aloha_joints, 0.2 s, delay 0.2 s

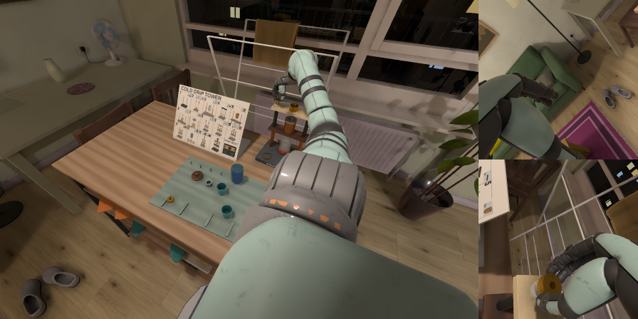R joints -7 64 55 64 74 -91 19, 223 -813 287, 0 0 -100, 70 -71 0, 22, tips 13 22 104, 20 56 105, 5 57 105. L joints 81 86 -47 106 118 -103 73, 462 317 527, 0 0 -100, -100 0 0, 81, tips 13 10 103, 18 -89 104, 3 -90 105. Torso joints 424. Base. Head -63 46. Camera 31 -74 698, 31 -62 -72, -89 -46 0
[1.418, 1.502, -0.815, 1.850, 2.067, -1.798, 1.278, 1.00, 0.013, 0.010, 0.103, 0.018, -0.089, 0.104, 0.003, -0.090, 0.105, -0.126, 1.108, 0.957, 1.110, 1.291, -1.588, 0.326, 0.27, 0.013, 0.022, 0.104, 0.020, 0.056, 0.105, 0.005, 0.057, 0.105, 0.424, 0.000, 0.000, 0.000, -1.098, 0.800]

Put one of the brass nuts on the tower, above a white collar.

[1.418, 1.502, -0.815, 1.850, 2.067, -1.798, 1.278, 1.00, 0.013, 0.010, 0.103, 0.018, -0.089, 0.104, 0.003, -0.090, 0.105, -0.126, 1.106, 0.956, 1.111, 1.291, -1.587, 0.325, 0.34, 0.013, 0.019, 0.105, 0.020, 0.059, 0.106, 0.005, 0.060, 0.105, 0.424, 0.000, 0.000, 0.000, -1.096, 0.799]
